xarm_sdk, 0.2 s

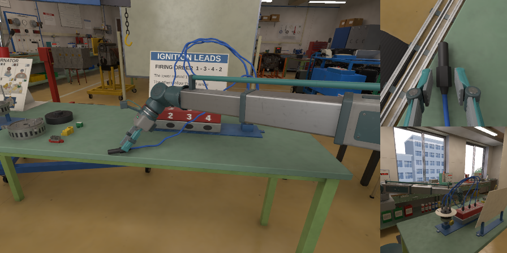R 895 -370 30, 57 31 -77, 47 -88 0, 31. Base. Camera 612 288 389, 7 -92 -38, -100 -9 3
arm.set_servo_cartesian([895.2, -369.8, 30.2, -179.9, -40.0, 28.3])
arm.set_gripper_position(272)
base.move(0.0, 0.0, 0.0)

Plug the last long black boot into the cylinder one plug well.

arm.set_servo_cartesian([896.2, -368.8, 21.1, -180.0, -40.0, 28.3])
